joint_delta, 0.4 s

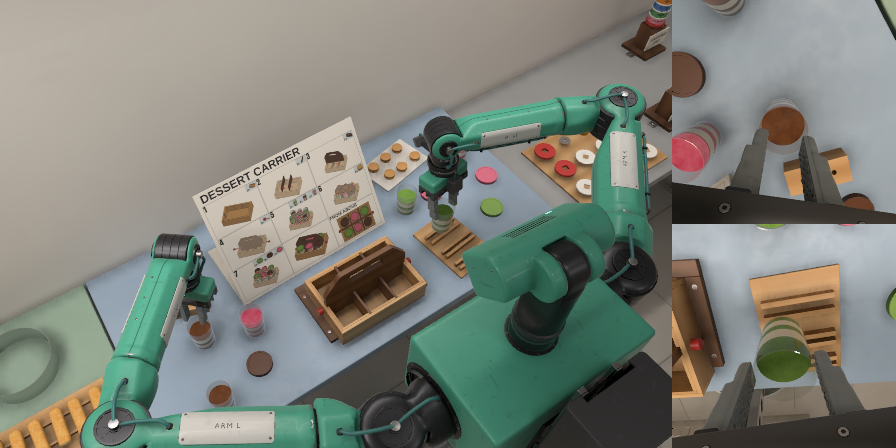R joints 98 48 -96 117 -78 92 60, 477 -204 142, -16 -2 -99, 14 -99 0, 53. L joints 104 63 -109 102 -86 90 -7, 550 410 117, -9 9 -99, 70 71 0, 28. Torso joints 568. Base. Camera -158 456 1280, 52 -30 -80, -53 -84 -3

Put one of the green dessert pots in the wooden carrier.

R496333522363517496584495 L500501500501500500500500 B500500500
